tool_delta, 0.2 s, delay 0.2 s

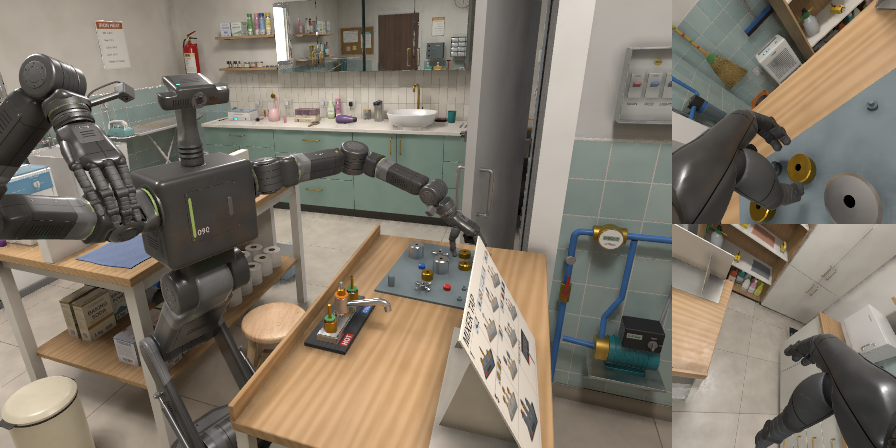R -366 238 700, 0 100 0, 72 0 -69, 96, tips 15 -12 123, 21 106 124, 4 106 125, -13 107 122, -28 104 102. L 386 645 1309, 5 100 -2, -89 5 45, 50, tips 15 -14 125, 24 -79 125, 6 -79 125, -10 -40 66, -21 -39 59. Base. Camera 703, -1 37 93, 100 4 0

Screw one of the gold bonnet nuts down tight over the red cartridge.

L500501513500500500499t500500500i500500500m500500500l500500500 B500500500
